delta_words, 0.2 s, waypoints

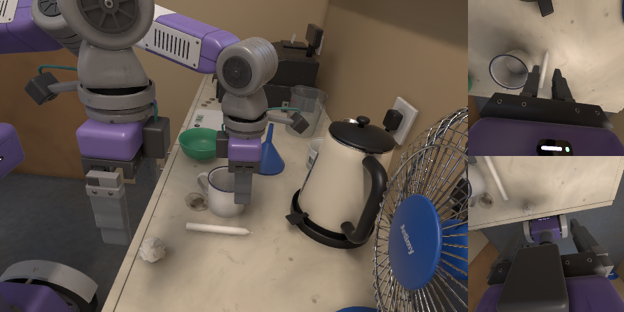R -103 249 265, 0 100 0, -4 0 -100, 94. L 47 327 397, 8 100 0, -4 0 -100, 28. Camera 1261, 5 54 84, 100 -9 0

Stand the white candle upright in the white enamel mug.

R right 0 L right 1 down 14 tipaway 0
